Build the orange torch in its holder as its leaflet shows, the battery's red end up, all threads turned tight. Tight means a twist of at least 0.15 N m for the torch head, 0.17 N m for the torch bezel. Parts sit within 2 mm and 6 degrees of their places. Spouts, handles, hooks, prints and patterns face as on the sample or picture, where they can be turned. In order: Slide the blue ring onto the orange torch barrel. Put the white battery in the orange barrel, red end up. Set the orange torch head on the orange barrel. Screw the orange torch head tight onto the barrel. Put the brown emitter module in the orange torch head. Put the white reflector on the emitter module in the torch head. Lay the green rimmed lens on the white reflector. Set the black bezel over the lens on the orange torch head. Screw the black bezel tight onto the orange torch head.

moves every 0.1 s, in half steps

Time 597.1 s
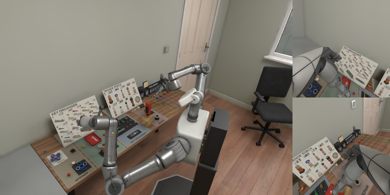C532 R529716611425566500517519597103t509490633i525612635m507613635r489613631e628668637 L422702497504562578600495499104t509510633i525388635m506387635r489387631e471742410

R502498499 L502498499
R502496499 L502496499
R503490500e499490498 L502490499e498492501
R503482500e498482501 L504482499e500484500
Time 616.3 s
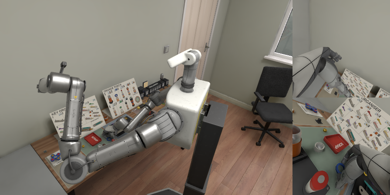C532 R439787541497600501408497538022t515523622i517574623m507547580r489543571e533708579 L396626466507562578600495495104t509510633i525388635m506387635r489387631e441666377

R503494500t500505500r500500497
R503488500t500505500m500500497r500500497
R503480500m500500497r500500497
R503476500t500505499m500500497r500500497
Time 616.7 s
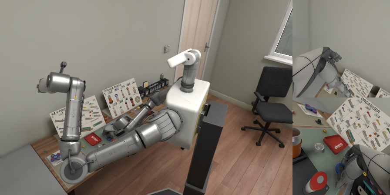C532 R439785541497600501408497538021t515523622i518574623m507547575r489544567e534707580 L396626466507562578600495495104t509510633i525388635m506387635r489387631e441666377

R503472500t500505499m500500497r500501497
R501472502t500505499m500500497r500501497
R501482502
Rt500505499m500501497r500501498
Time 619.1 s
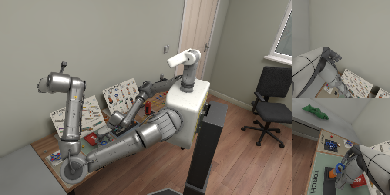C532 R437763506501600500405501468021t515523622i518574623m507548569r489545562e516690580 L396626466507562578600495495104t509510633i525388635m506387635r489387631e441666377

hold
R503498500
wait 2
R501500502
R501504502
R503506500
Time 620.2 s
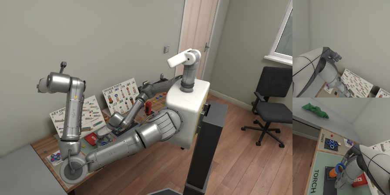C532 R437766506501600500405501468021t515523622i518574623m507548569r489545562e516692580 L396626466507562578600495495104t509510633i525388635m506387635r489387631e441666377

R503508500
R503508500
R503508500
R503508500
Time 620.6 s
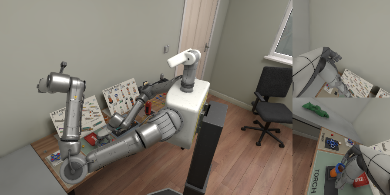C532 R437768506501600500405501468021t515523622i518574623m507548569r489545562e517693579 L396626466507562578600495495104t509510633i525388635m506387635r489387631e441666377

R504508502
R504508502
R503508500
R503508500
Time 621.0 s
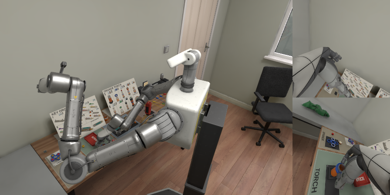C532 R437770506501600500405501468021t515523622i518574623m507548569r489545562e517694578 L396626466507562578600495495104t509510633i525388635m506387635r489387631e441666377

R503508500
R503506500
hold
hold
Rt501504499i500497500
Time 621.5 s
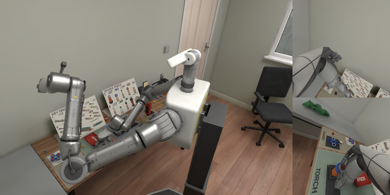C532 R437771506501600500405501468021t515523622i518574623m507548569r489545562e517695578 L396626466507562578600495495104t509510633i525388635m506387635r489387631e441666377

Rt500501500i500499500
Rt500499500i500500499
Ri500501500
Rt500499500i500501500
Rt500499500i500501500
Rt500497500i500503500
Rt499494503i499508501m500499503r500499503
Rt499495502m500499506r500499505
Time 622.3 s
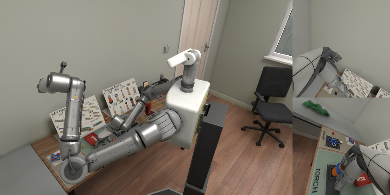C532 R437771506501600500405501468028t514519623i517579623m507548570r489545563e517695578 L396626466507562578600495495104t509510633i525388635m506387635r489387631e441666377

Rt500498501m500499508r500499506
Rt500501499m500500506r500499505
Rm500500504r500499504
R503496500m500500503
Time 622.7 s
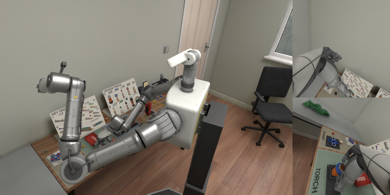C532 R437771506501600500405501468031t514518623i517583624m507547578r489543570e517695578 L396626466507562578600495495104t509510633i525388635m506387635r489387631e441666377

R503482500e491484505
R502466503r500500501e489476511
R505450506496506498500e494474518
R510442510490514497500t500501499i500498499e504478525
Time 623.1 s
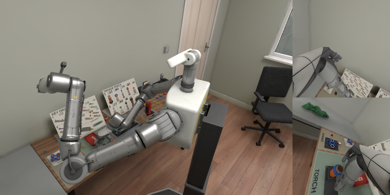C532 R437765506501600499405501470031t514518623i517583624m507547580r489543571e517692580 L396626466507562578600495495104t509510633i525388635m506387635r489387631e441666377

R519446518482528496500t501505499i500495499e526494530
R528456526472542497500e552520531
R537470534465554497500i501495500e575544528
R540484538462558500500i500497500e590558518
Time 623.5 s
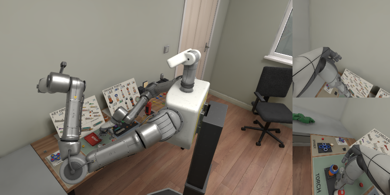C532 R442756510500598480400500497024t515522622i517578623m507547580r489543571e527695587 L396626466507562578600495495104t509510633i525388635m506387635r489387631e441666377

R540494538461558505500t500501500e602570507
R540500535462558510500t500499500
R540508532464558513500t500502500i500497500m500500499r500500499
R539512530465556514500t500501500i500500501m499500500r500501500
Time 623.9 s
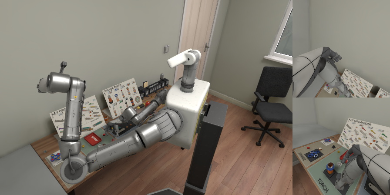C532 R449755517482589457408500539022t515523622i517576623m507547580r489543571e550711586 L396626466507562578600495495104t509510633i525388635m506387635r489387631e441666377

R539518528469556519500i500499500m499500500r500501500e617582439
R538522526472554522500t500501500i500501500m500500501r500500501e615578423
R536528523474550523500e608572411
R533530520479546522500t500501500e594560403
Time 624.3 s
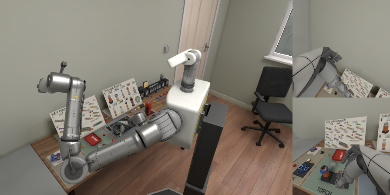C532 R455758523453574452429500571021t515524622i517576624m506547580r489544572e574726572 L396626466507562578600495495104t509510633i525388635m506387635r489387631e441666377

R525532513485538520500e574548406
R519532511488530517500e554536417
R512530506493522513500e535526434
R507522502496516508500
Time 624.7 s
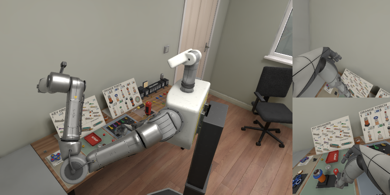C532 R458764525435563459447500585020t515525622i517576624m507547581r489543572e587734555 L396626465507562578600495495104t509510633i525388635m506387635r489387631e441666377

R504512502498508504500
R503504500
hold
hold
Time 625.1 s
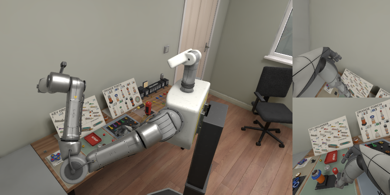C532 R458766525432562460450500586020t515525622i517576624m507547581r489543572e588735552 L396626466507562578600495495104t509510633i525388635m506387635r489387631e441666377

hold
R495506497
R485512491
R481516489
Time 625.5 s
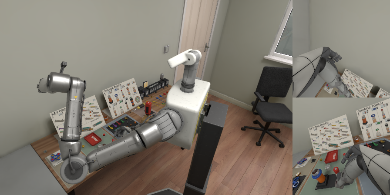C532 R456768524432562460450500586020t515525622i517576624m507547581r489543572e586736551 L396626466507562578600495495104t509510633i525388635m506387635r489387631e441666377

R481516489
R484514490
R487512490
R491510495
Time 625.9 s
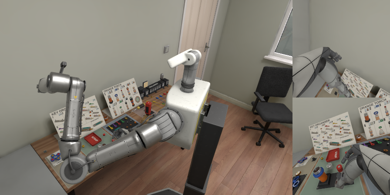C532 R452771522432562460450500586020t515525622i517576624m507547581r489543572e583737547 L396626466507562578600495495104t509510633i525388635m506387635r489387631e441666377

R493506495500500503500
hold
R501500502
hold
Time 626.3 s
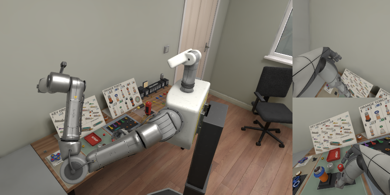C532 R451772521431561460450500586020t515525622i517576624m507547581r489543572e582737546 L396626465507562578600495495104t509510633i525388635m506387635r489387631e441666377

Rt500503500i500496500
Rt501505500i501495500
Ri501495500
Rt501505500i501495500
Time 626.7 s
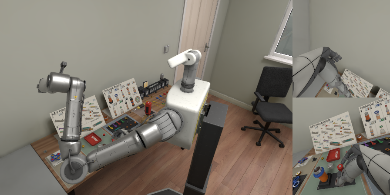C532 R451772522431561460450500586014t516529622i518572624m507547581r489543572e582737546 L396626466507562578600495495104t509510633i525388635m506387635r489387631e441666377

Rt501505500i500495500
Ri500495500
Rt501505500i500495500
Rt500501500i500499500
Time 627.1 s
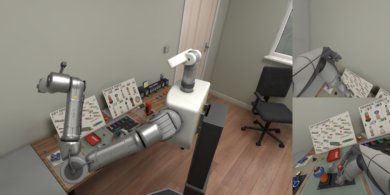C532 R451772522431561460450500586007t517534622i518567625m507547581r489543572e582737546 L396626466507562578600495495104t509510633i525388635m506387635r489387631e441666377

Rt500503499i501496498m500500499r500500499
Rt500507498i501492496m500500496r500500497
Rt501509497i502490495
Rt501509497m500500496r500500497
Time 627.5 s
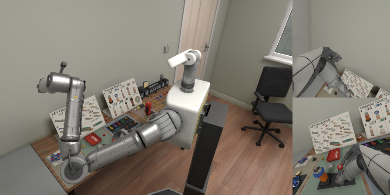C532 R451772522431561460450500586006t517534622i519566623m507547577r489544569e582737546 L396626466507562578600495495104t509510633i525388635m506387635r489387631e441666377

R503496500t501510497i502491496m500500497r500500497
R503490500t501510497m500500497r500500497e493496508
R503482500t501510497m500500497r500500497e493496511
R503478500t501509497m500500497r500501497e493498508
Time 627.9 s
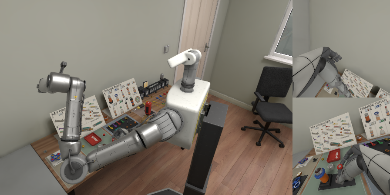C532 R451770522431561460450500587005t517535622i519566623m507547573r489544566e582737547 L396626466507562578600495495104t509510633i525388635m506387635r489387631e441666377

R502474499e493498508
R503470500t501509497m500500497r500501497
R503470500
R503470500
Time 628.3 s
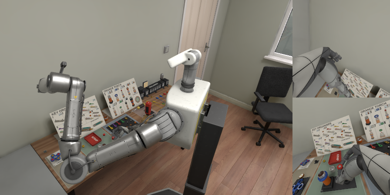C532 R452765521431561460450500586005t517535622i519566623m507547570r489545562e581736549 L396626466507562578600495495104t509510633i525388635m506387635r489387631e441666377

R503476500t501509497m500501498r500501498
hold
hold
hold
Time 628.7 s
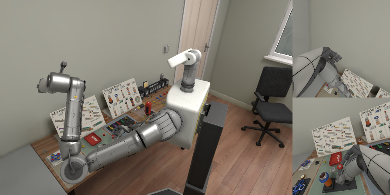C532 R452762521431561460450500586006t517535622i519566623m507548568r489546560e581736549 L396626466507562578600495495104t509510633i525388635m506387635r489387631e441666377

R501484502
R500470500500498500500
R499454498500490500500e481488538
R496442498500484500500e474480558
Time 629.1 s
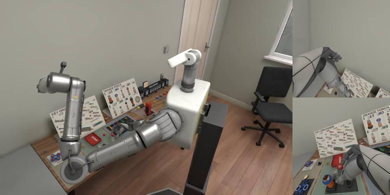C532 R451755521433561457446500584006t517535622i519566623m507548568r489546560e580735552 L396626465507562578600495495104t509510633i525388635m506387635r489387631e441666377

R489428496500474500500
R483420488499464498500
R469424473498456497500
R456440461498454497500e405436590
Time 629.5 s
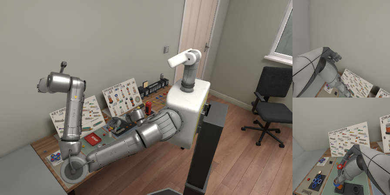C532 R446740516448561441426501567006t517535622i519566623m507548568r489546560e569727569 L396626466507562578600495495104t509510633i525388635m506387635r489387631e441666377

R451480454498456497500
R455518456498460497500
R467540467499468498500
R480544480499478498500
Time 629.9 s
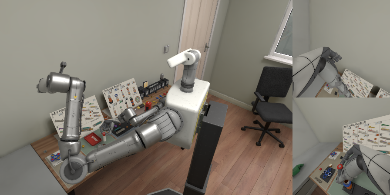C532 R438744507466562429411503545006t517535622i519566623m507548568r489546560e554718578 L395626466507562578600495495104t509510633i525388635m506387635r489387631e441666377

R491538492499486498500
R498530497500492500500
R500516500
hold
